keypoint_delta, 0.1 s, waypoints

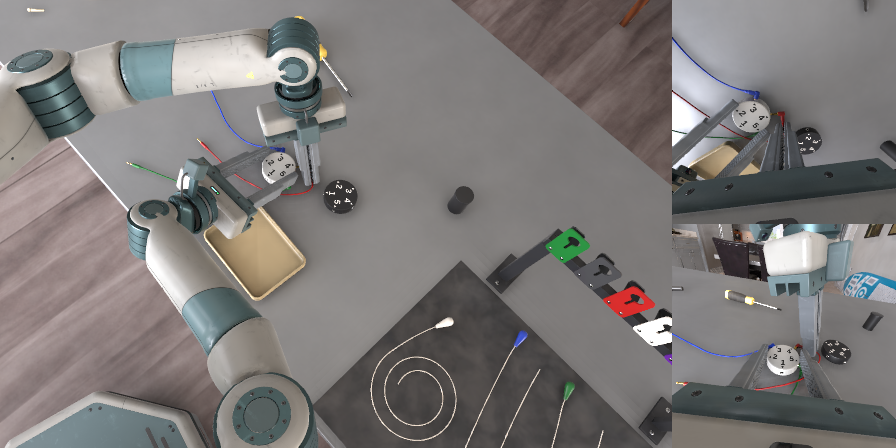R -26 829 432, 63 43 65, 71 0 -70, 59. L 34 832 419, 14 96 -23, 95 -7 30, 3. Camera 853, 9 93 37, 100 -10 0

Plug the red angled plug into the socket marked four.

R502500498510500490490500510 L495502500494500499503500501
